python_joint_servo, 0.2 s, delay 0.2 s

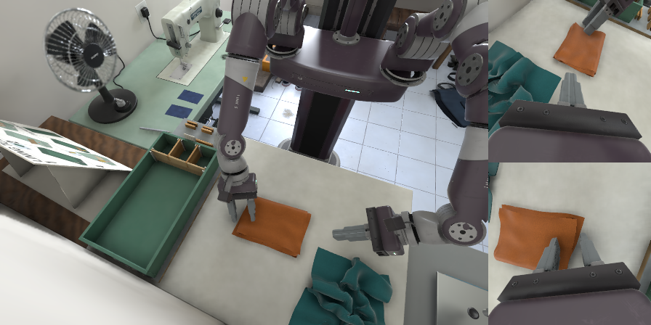R joints -3 43 31 70 -125 -19 -69, 606 -104 20, 39 29 -87, 39 -91 -12, 41. L joints 15 47 34 59 -114 -61 -132, 579 139 69, 24 -77 -59, -95 -30 0, 0. Torso joints 705. Base. Camera 814 15 657, -49 -25 -84, -39 92 -4
right.servo_j([-0.045, 0.754, 0.537, 1.220, -2.182, -0.335, -1.206])
right.gripper.move(0.041)
left.servo_j([0.253, 0.824, 0.588, 1.025, -1.988, -1.073, -2.311])
left.gripper.move(0.000)
torso.move(0.705)
base.move(0.000, 0.000, 0.000)

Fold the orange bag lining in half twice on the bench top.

right.servo_j([-0.041, 0.761, 0.538, 1.213, -2.177, -0.345, -1.209])
right.gripper.move(0.037)
left.servo_j([0.252, 0.828, 0.585, 1.021, -1.990, -1.074, -2.307])
